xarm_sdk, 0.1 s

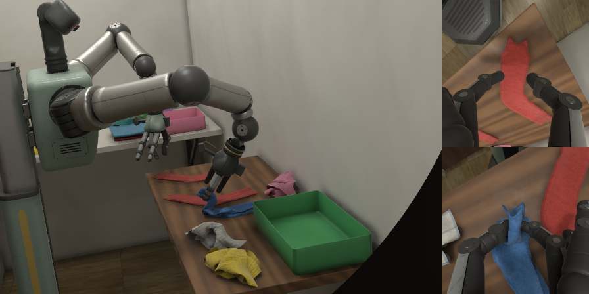R 416 -220 62, -49 24 -84, 47 88 -2, 1, tips 0 -12 144, 23 87 142, 0 7 145, -23 78 145. L 363 194 93, 0 -1 -100, 72 70 -1, 30, tips 0 25 145, 23 -103 129, 0 -23 147, -23 -100 131. Base. Camera -3 -1859 686, 27 92 -27, 95 -30 -9
right.set_servo_cartesian([416.0, -219.6, 62.0, -178.4, -33.2, 151.3])
right.set_gripper_position(8)
right.move_thumb(0.0, -11.7, 143.5)
right.move_index(23.0, 86.6, 141.5)
right.move_middle(0.0, 7.1, 144.7)
right.move_ring(-23.0, 78.0, 144.8)
left.set_servo_cartesian([362.6, 193.6, 93.1, -179.7, 0.2, 134.1])
left.set_gripper_position(205)
left.move_thumb(0.0, 24.9, 144.9)
left.move_index(23.0, -103.0, 128.7)
left.move_middle(0.0, -23.3, 146.8)
left.move_ring(-23.0, -100.3, 131.3)
base.move(0.0, 0.0, 0.0)

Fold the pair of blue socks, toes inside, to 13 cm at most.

right.set_servo_cartesian([426.7, -224.8, 58.1, -177.8, -37.7, 152.0])
right.set_gripper_position(0)
right.move_thumb(0.0, -5.9, 141.3)
right.move_index(23.0, 86.8, 141.4)
right.move_middle(0.0, -1.3, 141.1)
right.move_ring(-23.0, 78.6, 144.6)
left.set_servo_cartesian([362.6, 193.6, 92.8, -179.6, 0.2, 134.1])
left.set_gripper_position(203)
left.move_thumb(0.0, 24.5, 144.9)
left.move_index(23.0, -102.2, 128.6)
left.move_middle(0.0, -23.6, 146.8)
left.move_ring(-23.0, -103.5, 129.0)
base.move(0.1, 0.1, 0.0)
